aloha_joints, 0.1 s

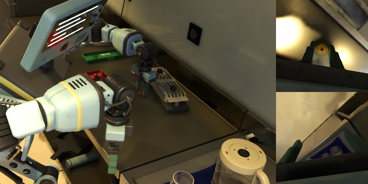R joints 24 129 34 110 131 -91 36, 424 -338 211, 0 0 -100, 0 100 0, 110. L joints 138 57 -99 101 -84 90 88, 536 321 16, 0 0 -100, 69 -72 0, 34. Torso joints 248. Base. Camera 415 -1079 881, 6 85 -53, 99 -1 11
[2.411, 0.990, -1.721, 1.770, -1.459, 1.570, 1.535, 0.31, 0.418, 2.245, 0.586, 1.921, 2.284, -1.586, 0.635, 1.00, 0.248, 0.000, 0.000, 0.000]

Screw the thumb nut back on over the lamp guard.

[2.412, 0.990, -1.721, 1.771, -1.459, 1.570, 1.535, 0.16, 0.418, 2.245, 0.586, 1.921, 2.284, -1.586, 0.635, 1.00, 0.248, 0.000, 0.000, 0.000]
